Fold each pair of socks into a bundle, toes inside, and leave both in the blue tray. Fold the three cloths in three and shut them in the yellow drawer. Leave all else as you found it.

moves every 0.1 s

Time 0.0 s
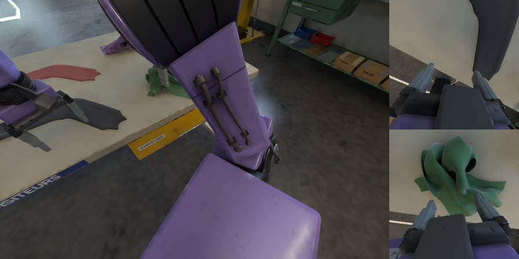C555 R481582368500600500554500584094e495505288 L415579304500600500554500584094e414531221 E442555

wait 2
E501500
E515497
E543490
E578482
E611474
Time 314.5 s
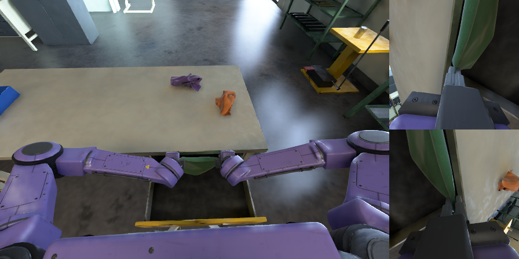C554 R531656323499582558498442582011e610580292 L478656322498582558502558418003e397591290 E497554

R500523513505500500500 L500523513505501500500e504511498
R499525514505500500500 L500524514505501500500e504512498
R499526513504500500500 L499525513505500500500e505512498
R500527511504500500500 L499527511504500500500e506512499
R500527508504499500500 L499527509504500500500e506511499
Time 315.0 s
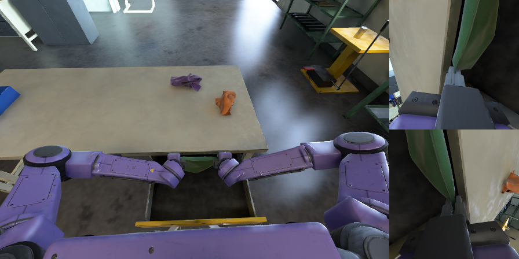C554 R531665327499579562498438579011e607585294 L478664326498578562502562422003e400595290 E497554

R500527504 L500528504e506512498
R500521495501499500500 L500522495
R501515485498500500500 L500515485499500500500
R501509476496500500500e503508495 L500509476497500500500
R501506471495500500500 L501505471495500500500
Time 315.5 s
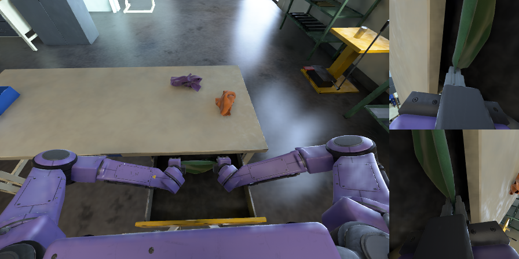C554 R531673324498579562497438579011e605589294 L478673323498578562502562422003e401599289 E497554

R501504470494500500500 L501504471494500500500
R501503473494500500500 L501504473494500500500
R500502478495500500500 L500503478495500500500
R500502483496500500500 L500502483496500500500
R500501489 L500501489
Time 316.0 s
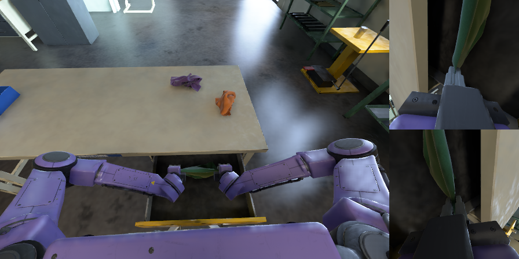C554 R531674315498583556498444583011e606590292 L478674314498582557502557418003e400600288 E497554

hold
hold
hold
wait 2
R499493501 L500493501499500500500e497500498
R498485502499501500500 L499485502498500500500
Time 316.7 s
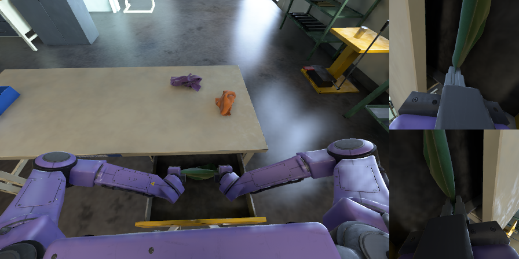C554 R531674314498583556498444583011e607590292 L478674313498583556502556417003e400600287 E497554

R497474504497501500500 L498473503497500499500
R497465505496501499500e507484500 L498464505496500499500
R497459507494500499500e508478500 L498459506494500499500
R498456507493500499500 L498456507492499500500
R498455508491500500500 L499456507491500500500
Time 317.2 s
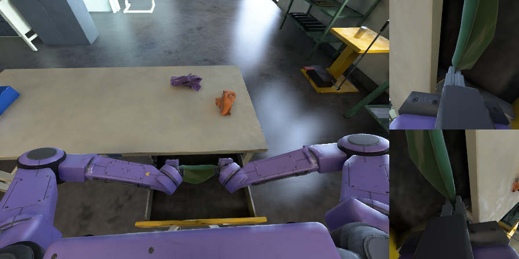C554 R530661316499586551498449586011e609584292 L478661315499586551502551414003e397594288 E497554

R499455508490500500500 L500455508490500500500e495473506
R499455508490500500500 L500455509490500500500e496475505
R500455509489500500500 L500455509489500500500
R500455510489500500500 L500455510489500500500
R500455511489500500500e503475498 L500455511489500500500e500477505
